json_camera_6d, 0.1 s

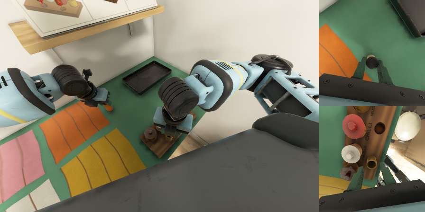R 41 101 410, 0 58 81, 96 23 -16, 43. L -265 -15 521, 2 30 95, 100 4 -3, 29. Base. Head -19 54. Camera 481, 0 -58 -81
{"right": {"position": [0.041, 0.101, 0.410], "rotation": [0.282, -0.778, 0.561, 0.959, 0.230, -0.164], "gripper": 0.043}, "left": {"position": [-0.265, -0.015, 0.521], "rotation": [0.042, -0.954, 0.296, 0.999, 0.035, -0.029], "gripper": 0.029}, "base": [0.000, 0.000, 0.000], "head": [-0.330, 0.948]}

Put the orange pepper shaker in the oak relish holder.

{"right": {"position": [0.055, 0.077, 0.390], "rotation": [0.316, -0.765, 0.561, 0.949, 0.255, -0.186], "gripper": 0.043}, "left": {"position": [-0.251, -0.019, 0.503], "rotation": [0.067, -0.953, 0.295, 0.997, 0.057, -0.044], "gripper": 0.023}, "base": [0.000, 0.000, 0.000], "head": [-0.330, 0.948]}
